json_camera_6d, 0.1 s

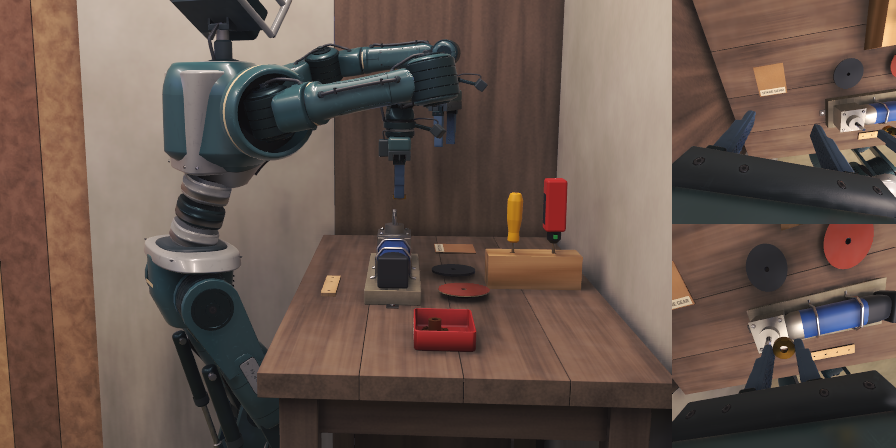R 138 -71 1796, 1 98 19, -8 19 -98, 29. L 264 -202 1999, 1 98 18, -45 16 -88, 78. Base. Camera 448, 0 -98 -18
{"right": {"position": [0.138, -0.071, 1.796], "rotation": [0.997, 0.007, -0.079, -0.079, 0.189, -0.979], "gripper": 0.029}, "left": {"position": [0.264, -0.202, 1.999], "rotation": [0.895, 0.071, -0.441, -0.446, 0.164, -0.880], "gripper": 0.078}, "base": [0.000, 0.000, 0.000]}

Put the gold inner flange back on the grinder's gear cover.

{"right": {"position": [0.133, -0.062, 1.827], "rotation": [0.997, 0.006, -0.078, -0.078, 0.194, -0.978], "gripper": 0.000}, "left": {"position": [0.264, -0.202, 1.999], "rotation": [0.895, 0.071, -0.441, -0.446, 0.163, -0.880], "gripper": 0.078}, "base": [0.000, 0.000, 0.000]}
